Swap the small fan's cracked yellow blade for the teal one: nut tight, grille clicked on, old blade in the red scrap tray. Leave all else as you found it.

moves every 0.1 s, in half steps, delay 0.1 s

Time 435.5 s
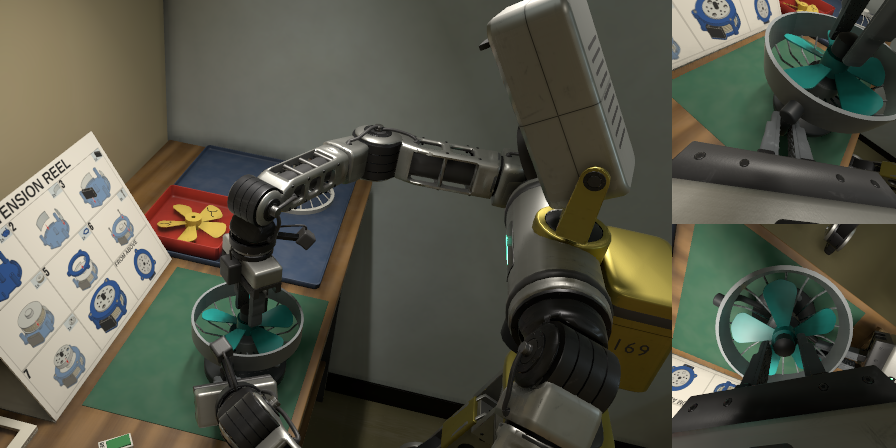C534 R486672435500600500554500416036e532621489 L479690414475557578595500530012e546672325

hold
hold
R499500501500508500500
R499500501500546500500
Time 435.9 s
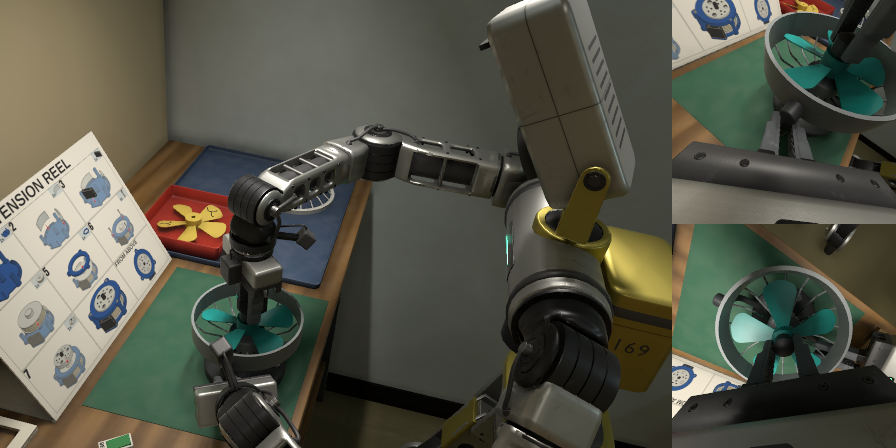C534 R486672434500600500553500415026e532622489 L479690414475557578595500530012e547672325

R499500501500586500500
R499500501501602499500
R499500501501606499500
R499500501500606500500e500508500 Le501500499
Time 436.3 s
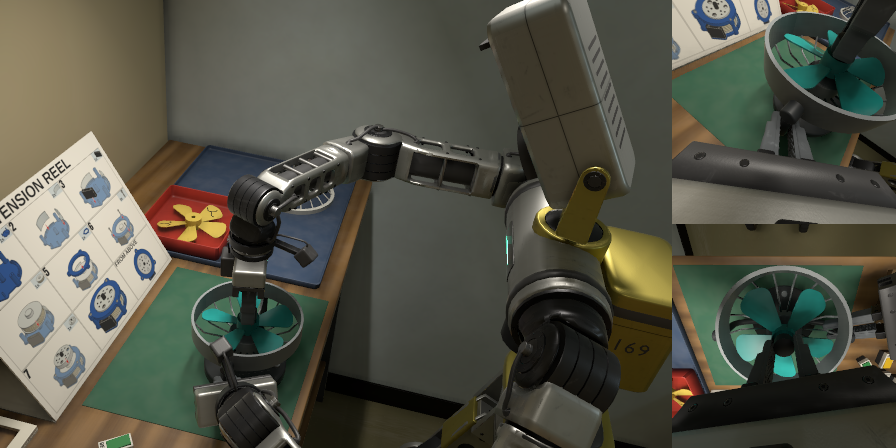C534 R486672434500600500493500400026e532622489 L479690414475557578595500530012e547672325

R499500501501606501500
R499500501500606500500
R499500501501606499500
R499500501501606499500
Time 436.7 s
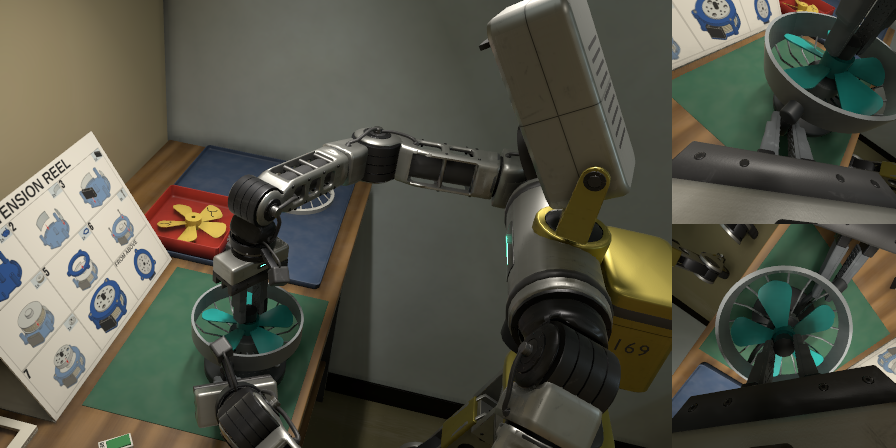C534 R486672434500600499423500437026e532623489 L479690414475557578595500530012e546672325

R499500501501606499500
R499500501501608499500
R499500501501608499500
R499500501501606499500
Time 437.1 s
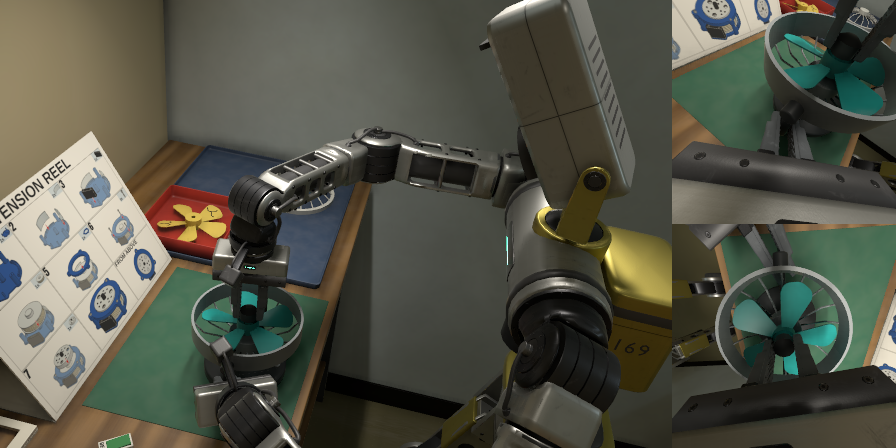C534 R486673434500600500401500513026e532623489 L479690414475557578595500530012e546672325

R499500501501606499500
R499500501501606499500
R499500501500606500500
R499500501500606500500
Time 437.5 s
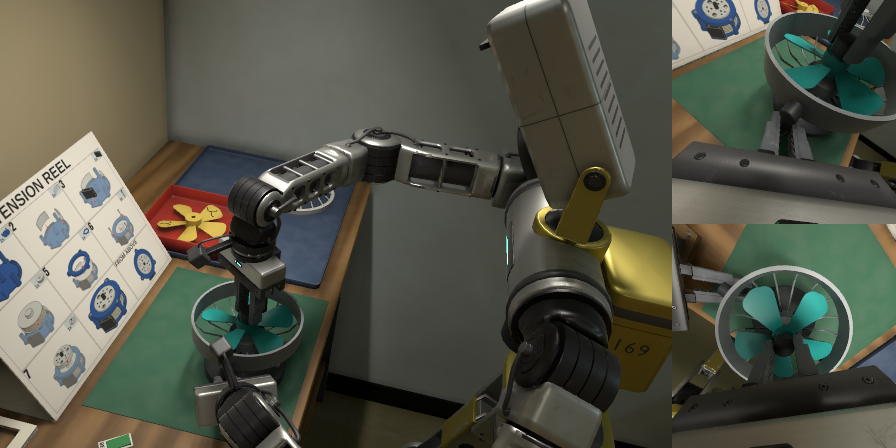C534 R486673434500600500441500581026e532623489 L479690414475557578595500530012e546672325

R499500501500606500500
R499500501500606500500
R499500501500606500500
R499502501500606500500
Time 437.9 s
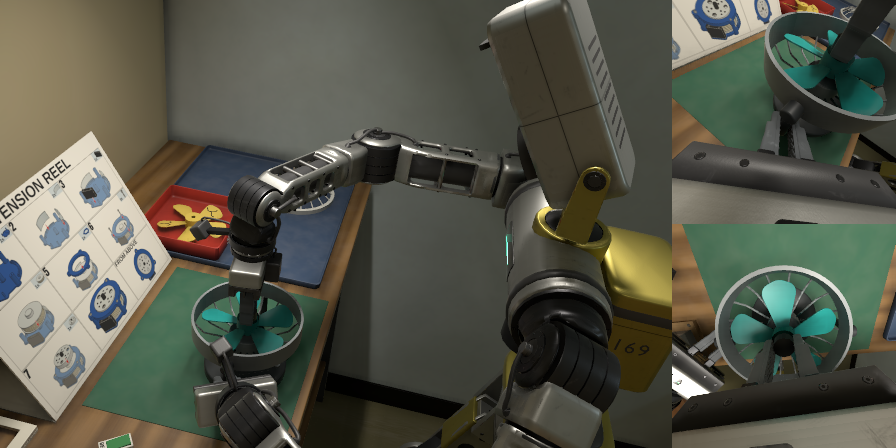C534 R486673434500600500518500598026e532623489 L479690414475557578595500530012e546672325

R500502500500606500500
R499502501500608500500
R500502500500608500500e501510501
R499502501500606500500
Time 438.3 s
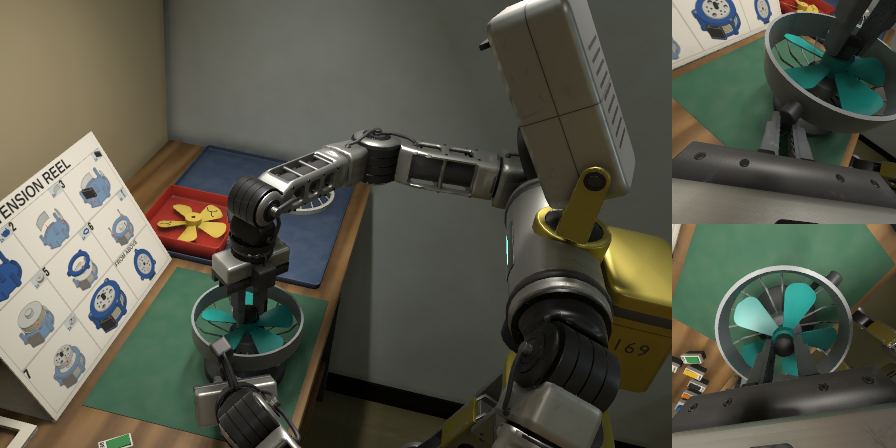C534 R486673434500600500584500554026e532623489 L479690414475557578595500530012e546672325

R499502501500606500500
R499502501500606500500
R499502501500600500500
R500502500500564500500
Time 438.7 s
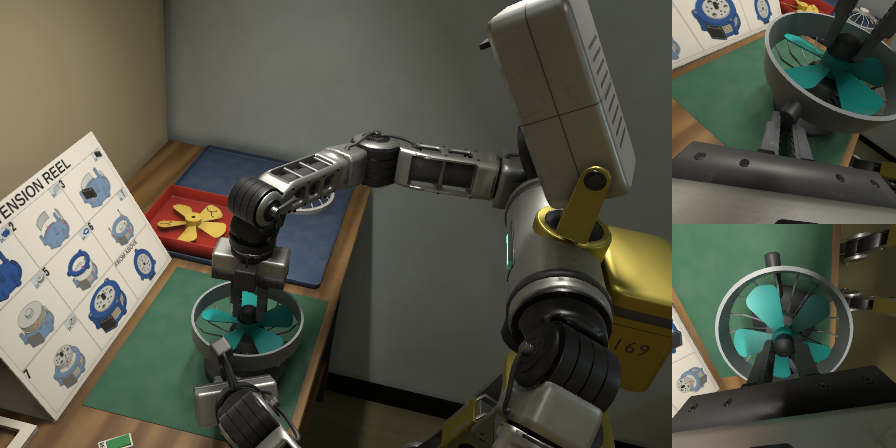C534 R486673435500600500598500479027e532625489 L479690414475557578595500530012e547672325

R499502499500526500500
hold
hold
R500502500500504500516
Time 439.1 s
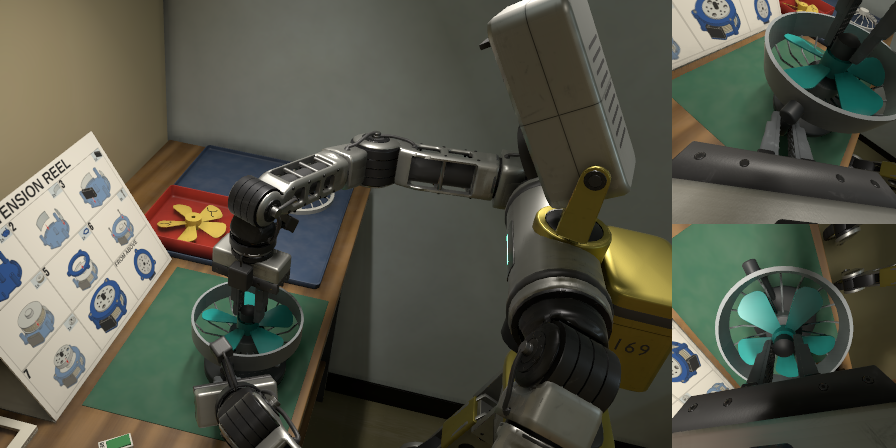C534 R486673435500600500592500462026e532625489 L479690414475557578595500530012e546672325

hold
R499500499
hold
R500486500500500500524
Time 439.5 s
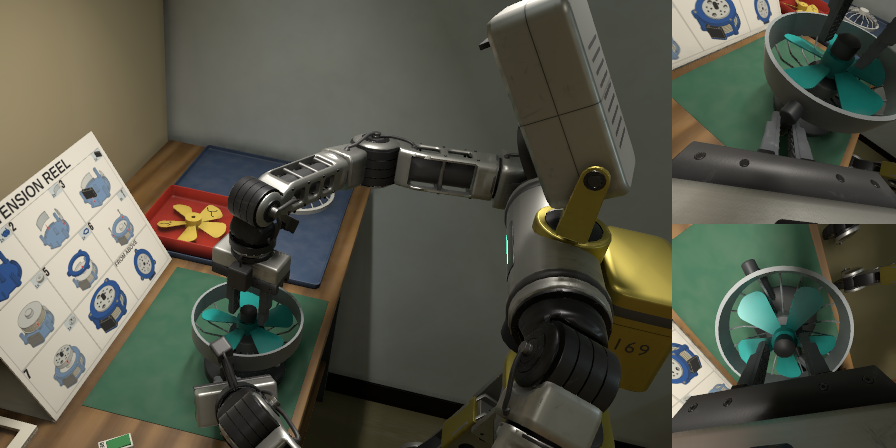C534 R485673435500600500592500460042e532625489 L479690414475557578595500530012e547672325

R500460500
R501442514501496501500
R502438540507488504500
R505450569512478505500
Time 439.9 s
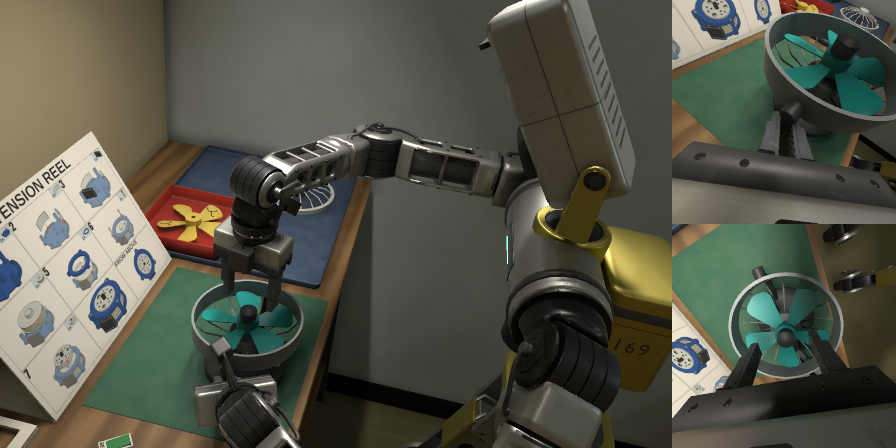C534 R486663437499600501593502463066e532621489 L479690414475557578595500530012e546672325

R507474592516472506500
R506496604517470508500e527476581
R507506606517470508500e533482583
R507508606517470508500e534492576
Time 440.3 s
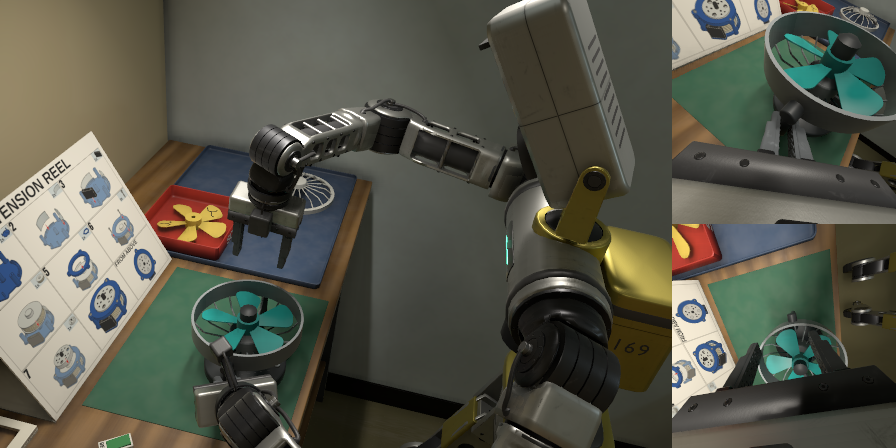C534 R487659458492599512598510484066e536615503 L479690414475557578595500530012e546672325

R507510606517470508500
R509508604517470508500
R509506604519470509500
R507508606519470509500
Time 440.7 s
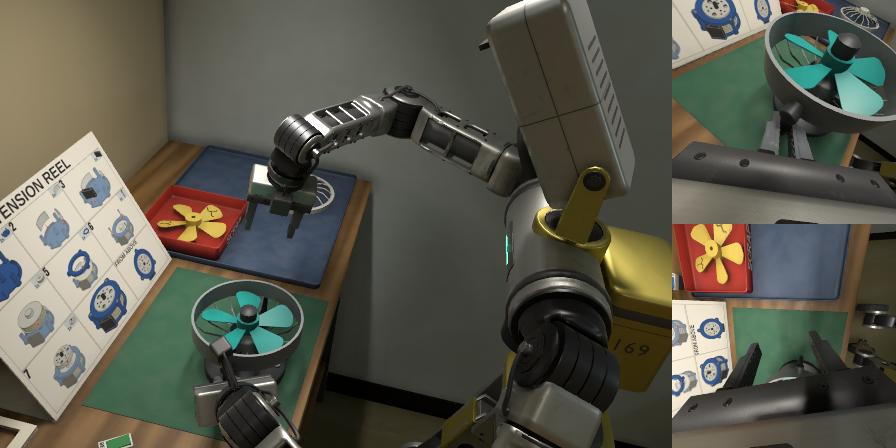C534 R490661481482596522598517509066e546614521 L479690414476557578595500530012e546672325

R509508604517472508500
R509508604517472508500
R507508603517470508500
R507508603517470508500
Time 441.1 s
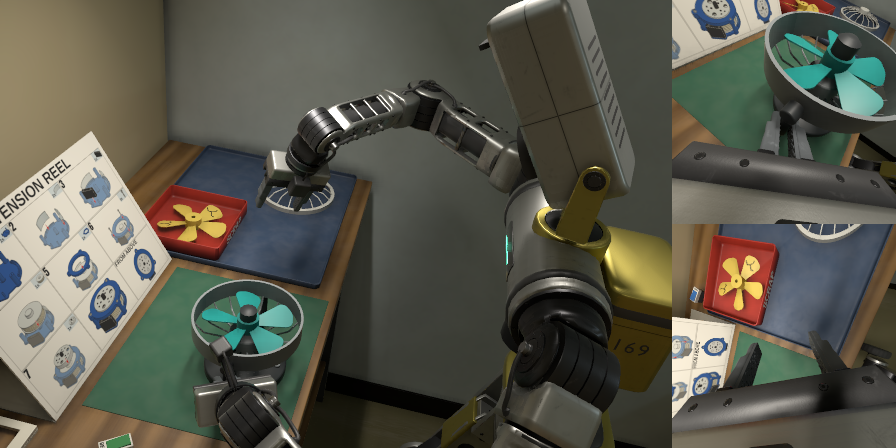C534 R492662504470591530592520533066e559615535 L479690414476557578595500530012e546672325

R509508604517470508500
R509508604519470509500
R510508603519470509500
R510508603517470508500
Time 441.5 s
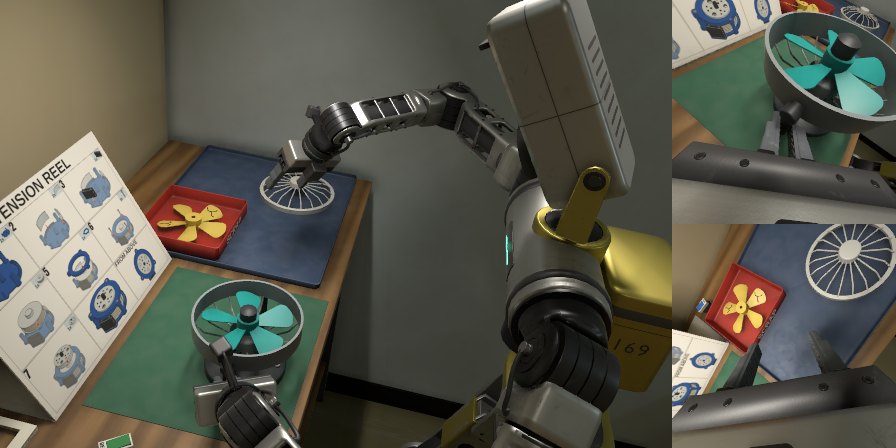C534 R494664528457584533580519556066e577619546 L479690414476557578595500530012e546672325

R507508603517470508500
R507508603517470508500
R510508603517470508500
R510510603519470509500
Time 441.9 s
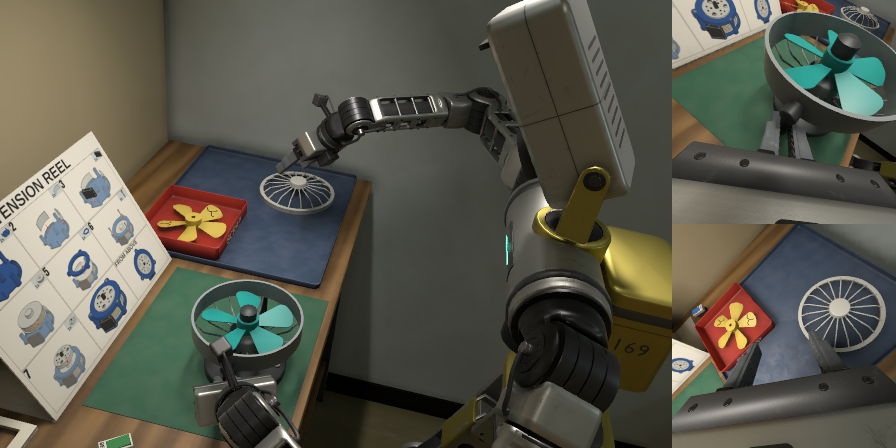C534 R497666551445577532564514576066e595622551 L479690414476557578595500530012e546672325

R510514600519470509500
R508526596517468508500
R509542589516468509500
R507550568516472509500
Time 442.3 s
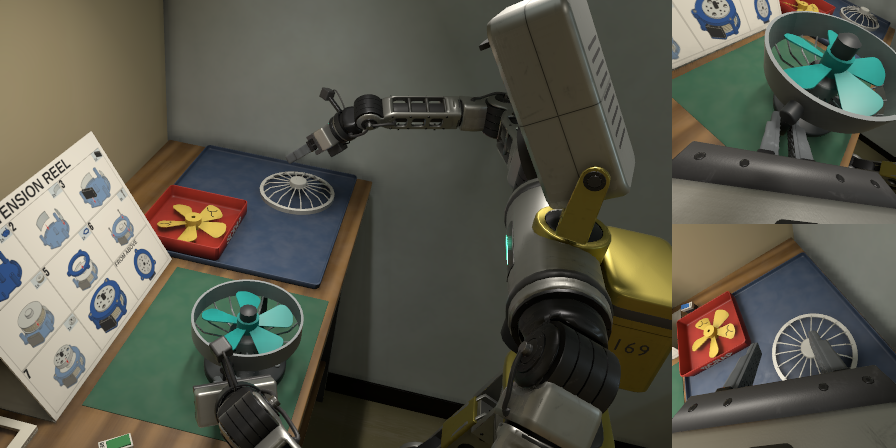C534 R499671572433569527543507590066e606624552 L479690414476557578595500530012e546672325

R503550535515478508500
R499536510510484504500
R500518500
hold
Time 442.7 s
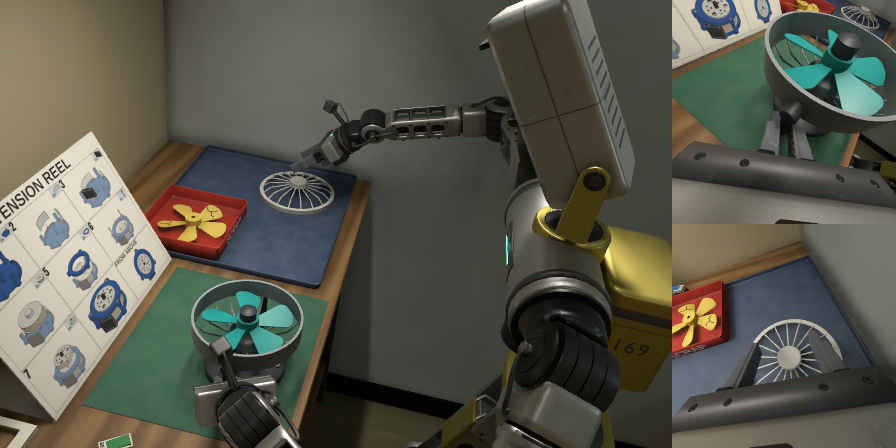C534 R500680580426564523529500596066e608625552 L479690414476558578595500530012e546672325

R499500499500500500500
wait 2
R500526500500500500496
R500550500
R500552500e486504501
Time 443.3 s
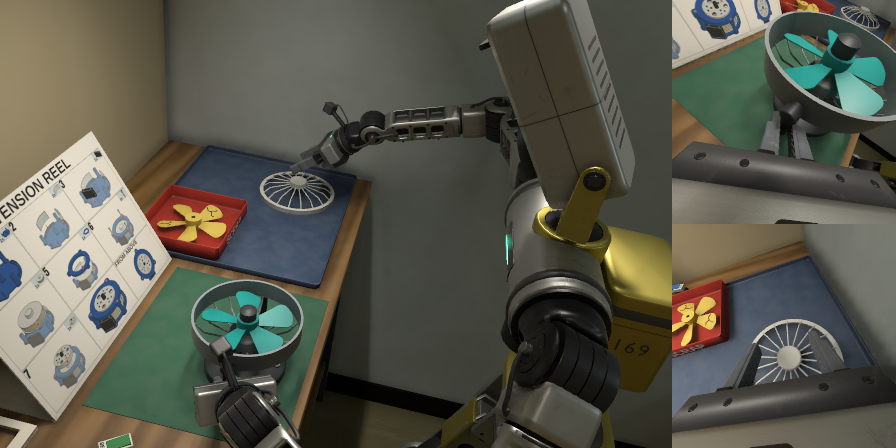C534 R500682580426564523529500596062e608626552 L479690414476558578595500530012e546672325

R500540500e487502499
R499524499e489500501
R501518499e496502499
hold
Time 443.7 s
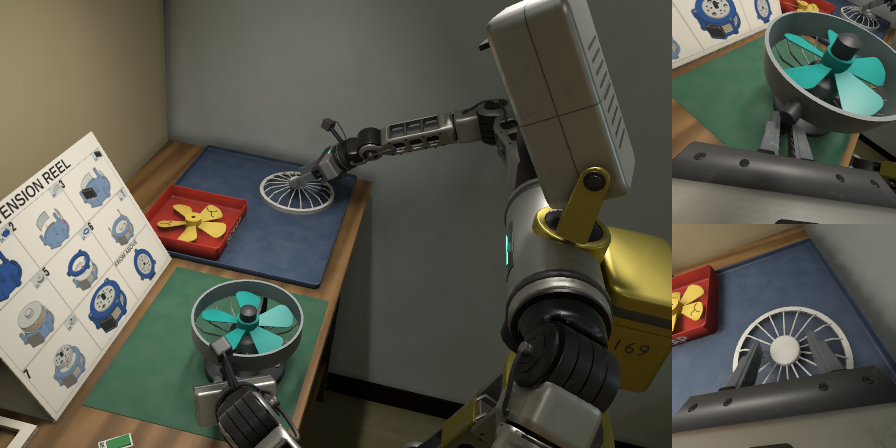C534 R500691579426564523529500596062e605627552 L479690414476558578595500530012e546672325

hold
hold
R499500501500500500460
R499500501500500500460
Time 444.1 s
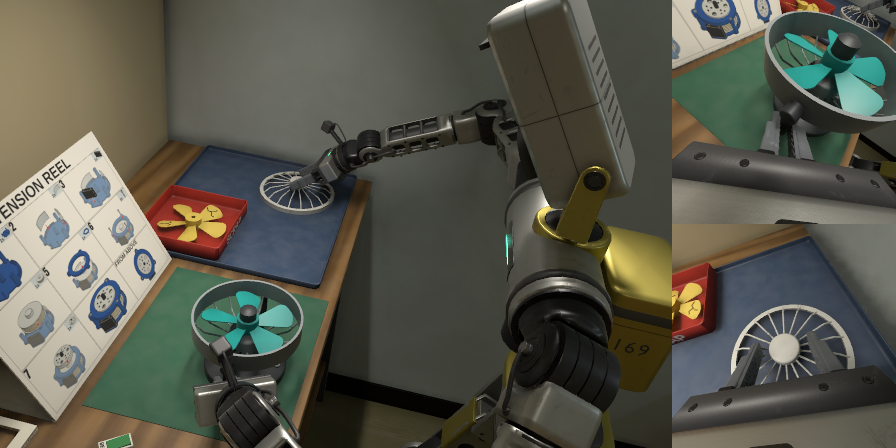C534 R500692579426564523529500596062e605627552 L479690414476558578595500530012e546672325

R499502499500500500460
R499502499500500500490
R500502500500500500490
R500502500500500500490
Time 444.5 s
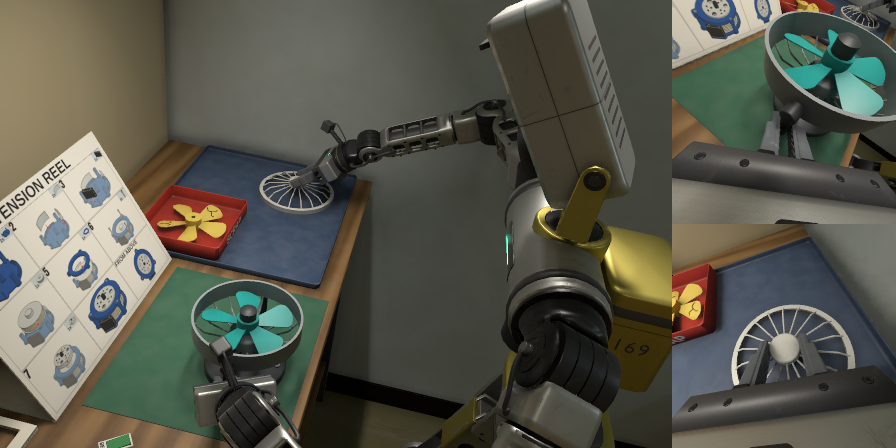C534 R500692579426563523529500596039e604627552 L479690414476558578595500530012e546672325

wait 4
R500476500
R500446500
R497414497500498500500
R500400492500494500500
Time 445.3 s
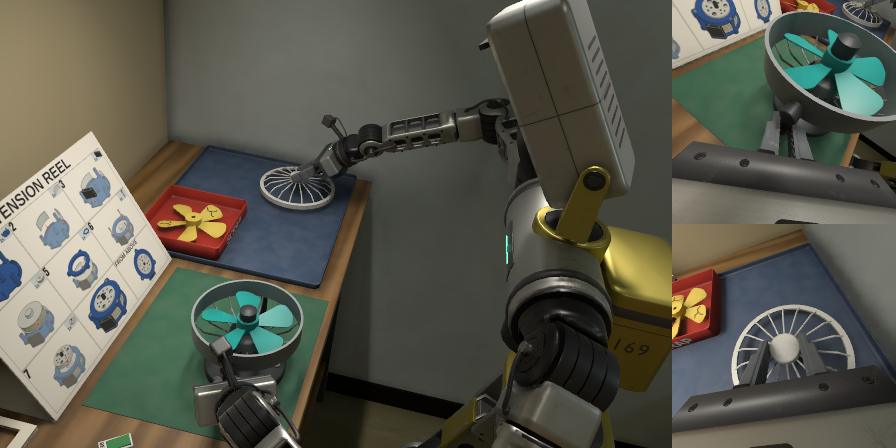C534 R500686579426563523529500596039e606626552 L479690414476558578595500530012e546672325

R499396480500490500500
R497400465500488500500
R493414445500488500500
R490428427500488500500
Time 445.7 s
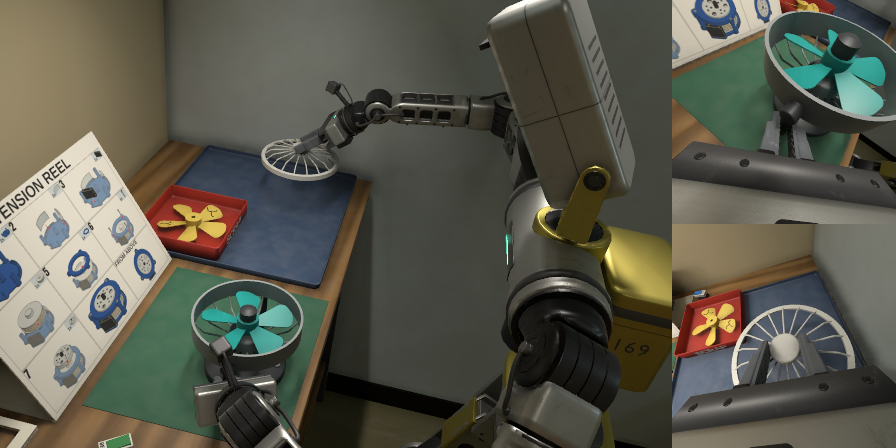C534 R500664575425563518523500597039e612623552 L479690414476558578595500530012e546672325

R489448410500488500500
R489468401500488500500
R488484396500488500500
R488494393500486500500
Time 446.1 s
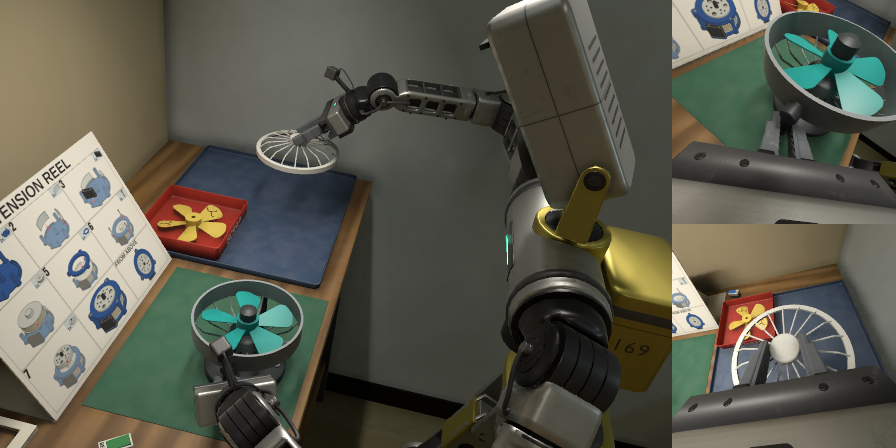C534 R498652556424563511514499599039e611622552 L479690414476558578595500530012e546672325

R487500392500486500500
R488500393497488500500e467492498
R488500393499488499500e462488498
R488498393500486500500e456490498
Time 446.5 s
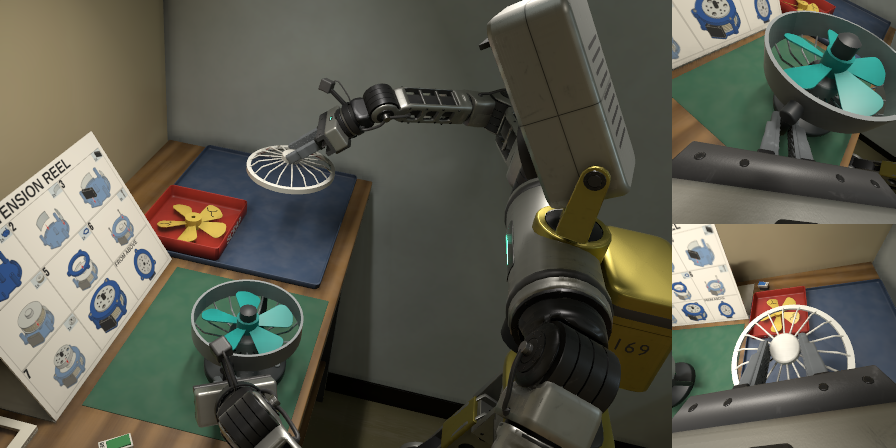C534 R495651532423564504505500600039e606621552 L479690414476558578595500530012e546671325

R488500393500486500500
R488500393500488500500
R490500392500488500500
R490498392500486500500
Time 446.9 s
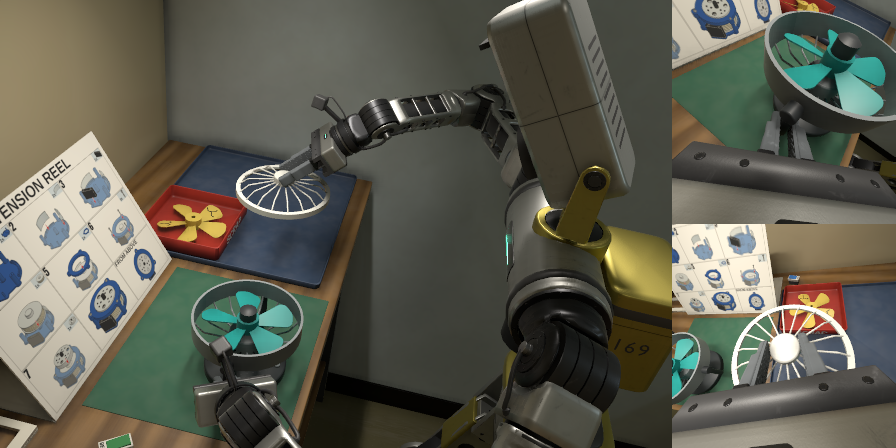C534 R492651508423564496495500600039e594619551 L479690414476558578595500530012e546672325

R490498394499486501500e428486476
R490500394499488501500
R488498393500488500500
R488500393499488499500
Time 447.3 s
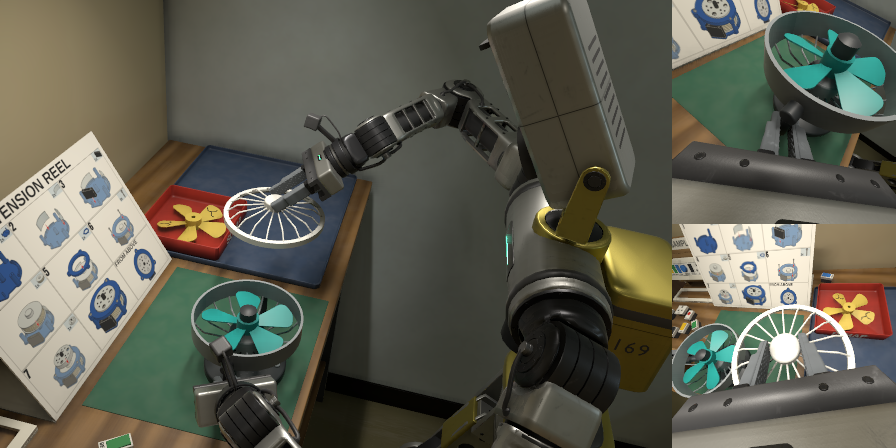C534 R490650484423563489485500599039e577617546 L479690414476558578595500530012e546672325

R490498394500488500500e422492452
R490498394500486500500e425490443
R488500393500486500500e429488439
R488502393500488500500
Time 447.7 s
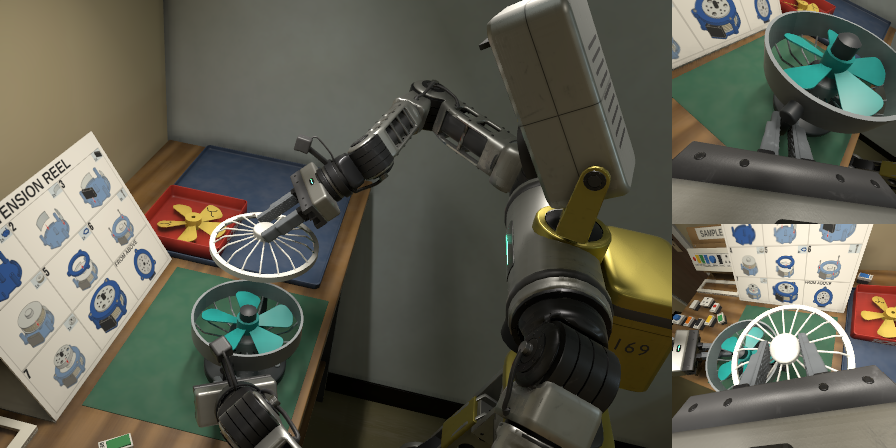C534 R487650460425564481476500597039e559616535 L479690414476558578595500530012e546672325

R490510397500488500500
R492522407499490501500
R495534439499494501500
R498542472
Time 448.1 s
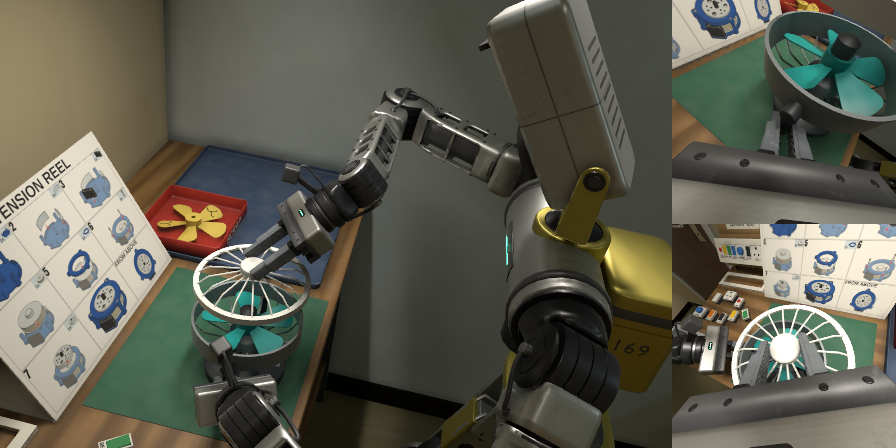C534 R484652438427563475467500595039e545617520 L479690414476558578595500530012e546672325

R498528493
hold
hold
hold
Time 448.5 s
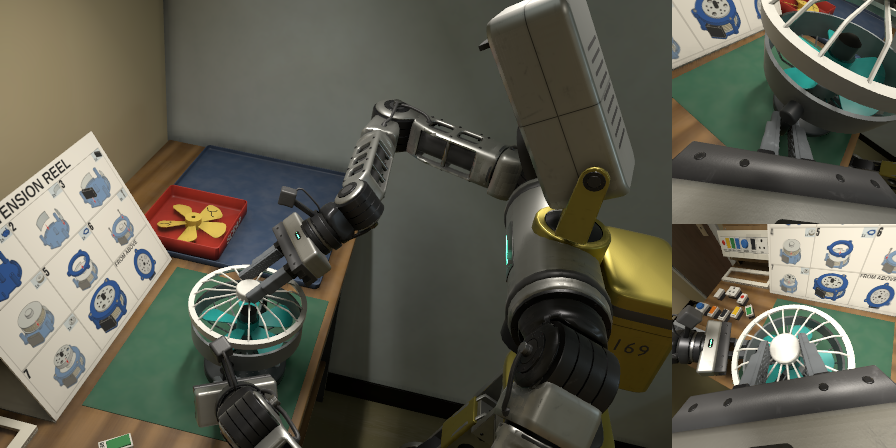C534 R484658434427563474466500594039e543620517 L479690414476558578595500530012e546672325

R500516500e500500500
R500532500
R500538500
R500538500
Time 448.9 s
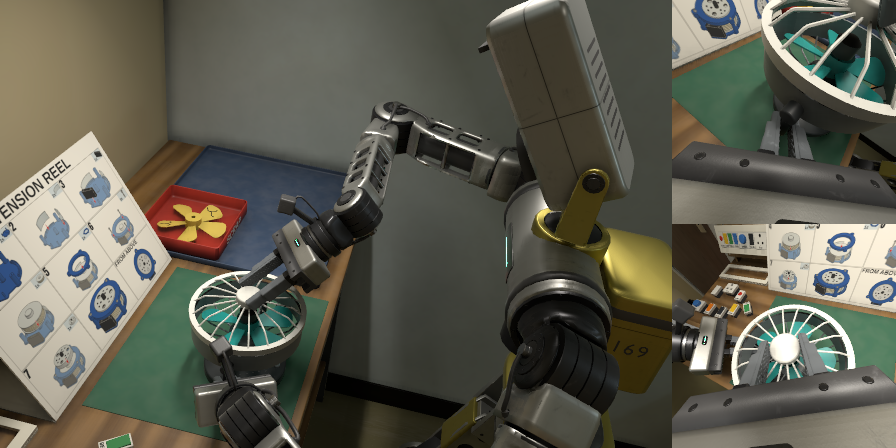C534 R484663434427563474466500594039e543621517 L479690414476558578595500530012e546672325

R500538500
R501548501
R500552503
hold
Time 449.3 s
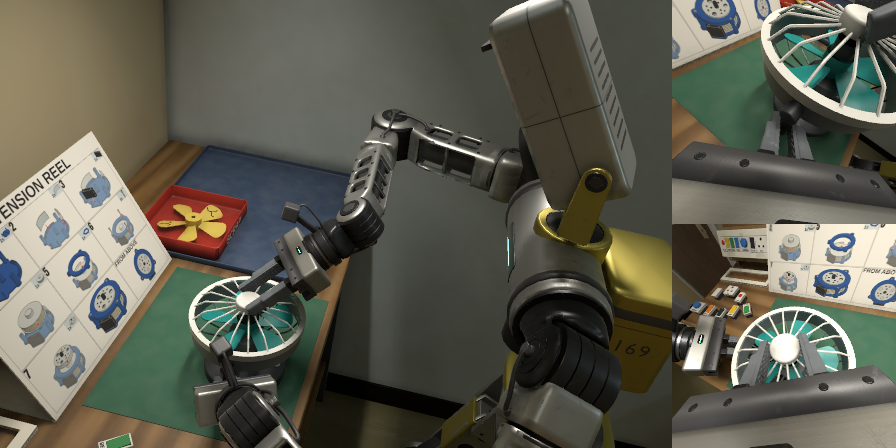C534 R484665434424559473467500594039e543625518 L479690414476558578595500530012e546672325

hold
R499536501
R499522501
R497508500
R497496500e497484495
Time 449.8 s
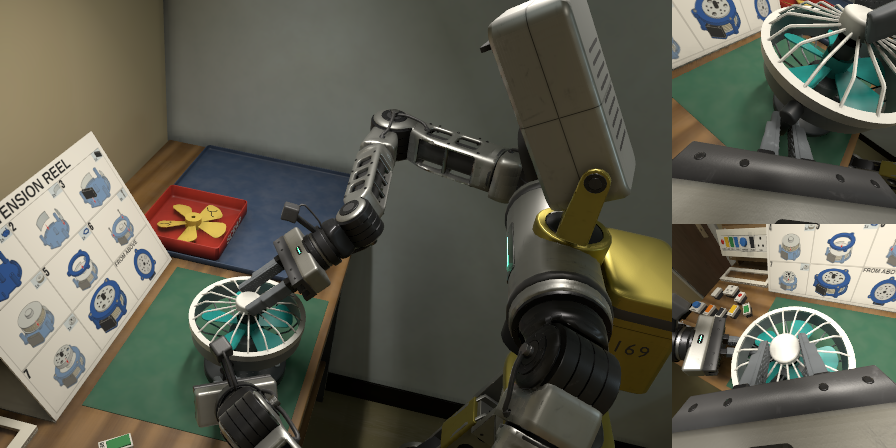C534 R484665434425560474467500594039e543625518 L479690414476558578595500530012e546672325

R497494500e499484499
R497492500
hold
hold
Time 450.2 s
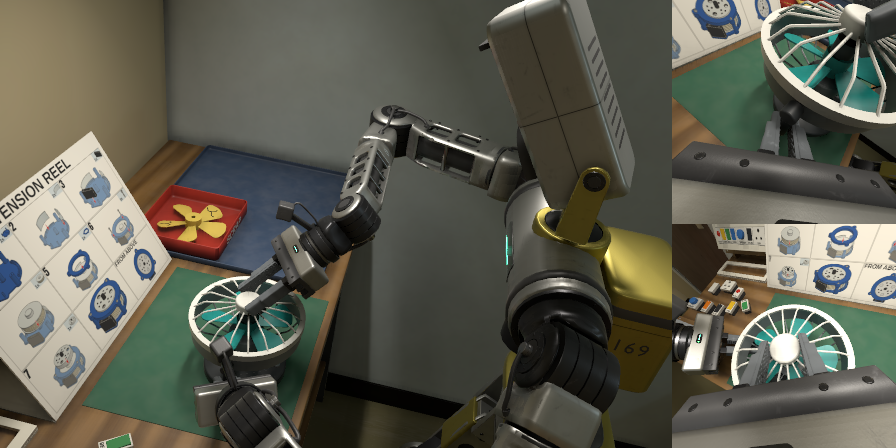C534 R484665434427564474467500594039e543623517 L479690414475558578595500530012e546672325

R499496501499500501531 L501502501500502500538
R499494501 L501500499
R501480501 L507486480
R506458500500500500520 L515468457
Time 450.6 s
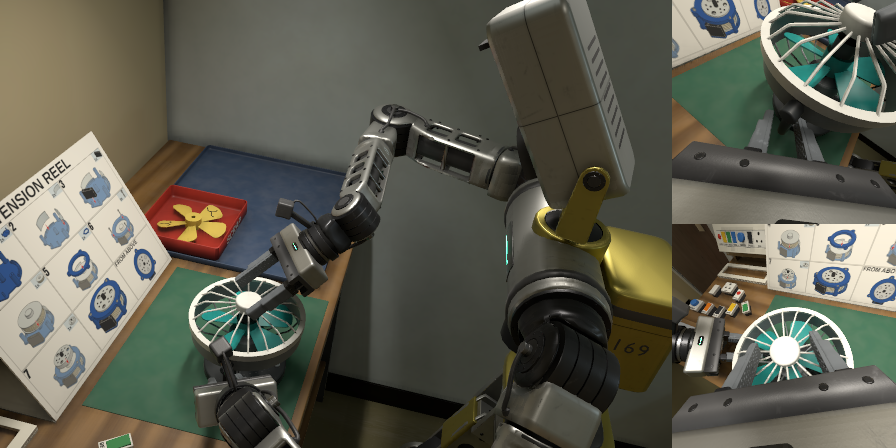C534 R484663434427563474467500594070e543623517 L479690414476558578595499530045e546672325

R523436507 L522450436
R542428516e518454522 L524436425500500500540
R562438523e526456528 L524424428
R572456527e530468532 L522420436
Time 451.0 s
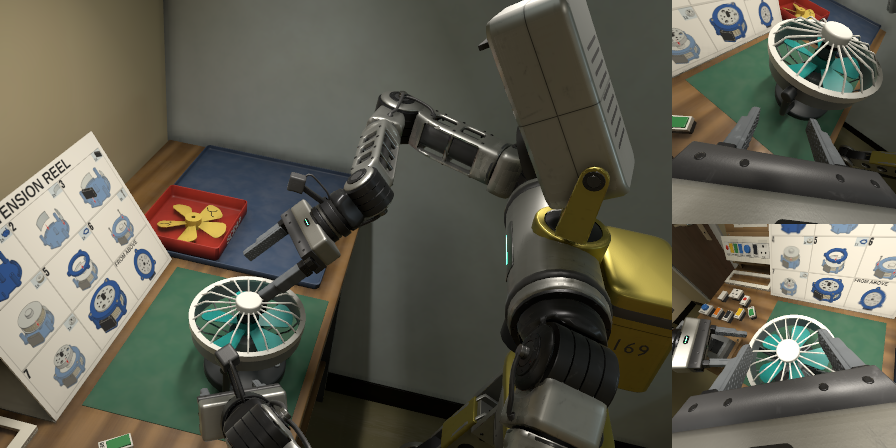C534 R488650436427563474467500594090e545615520 L483680401476558578595499530080e552663313

R562472523 L516432452
R545482516 L511452467
R522490509 L505474483
hold
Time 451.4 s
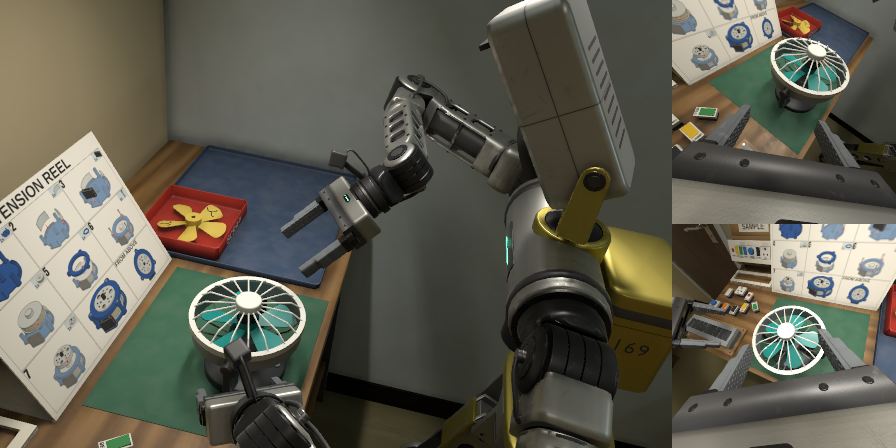C534 R502643440427563474467500594090e551610526 L487665390476558578595500530090e556652305

hold
hold
hold
hold
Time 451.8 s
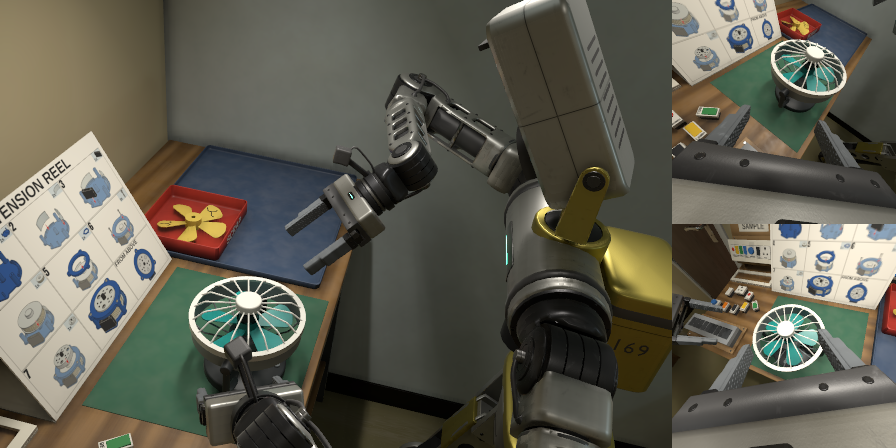C534 R503642441427563474467500594090e551610526 L487664389476558578595499530090e557651305

hold
hold
hold
hold
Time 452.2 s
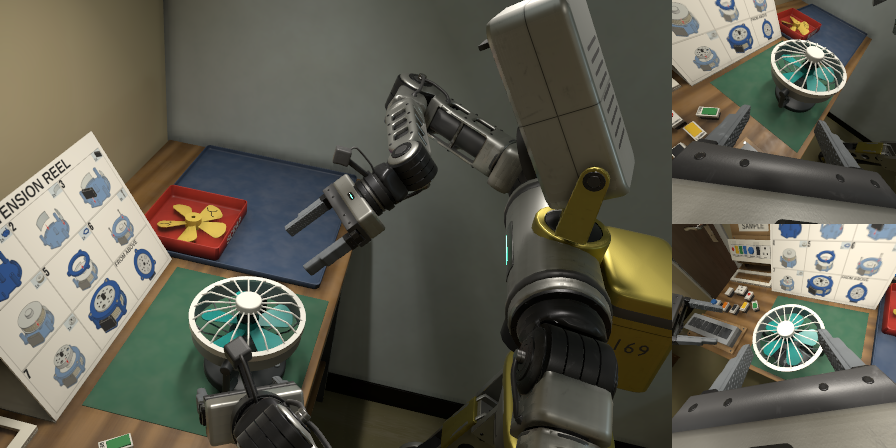C534 R503642441427563474467500594090e551610526 L487664389476558578595499530090e557651305

hold
hold
hold
hold
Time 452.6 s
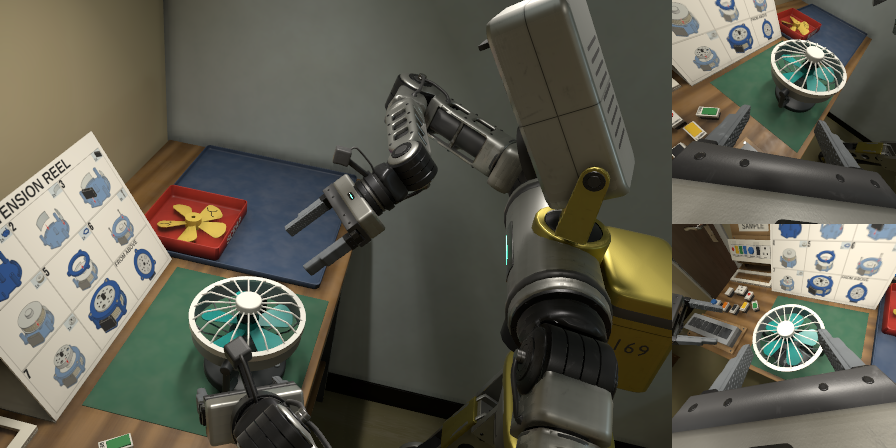C534 R503642441427563474467500594090e551610526 L487664389476558578595499530090e557651305

done
